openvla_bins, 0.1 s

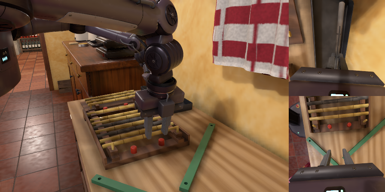R 32 93 571, -4 86 51, 92 -17 36, 37. L 96 -45 1148, 49 73 48, 78 -61 13, 13. Base. Camera 430, -3 -94 -35

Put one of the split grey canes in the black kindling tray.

128 128 128 128 128 128 86 133 135 132 128 128 128 0 128 128 128
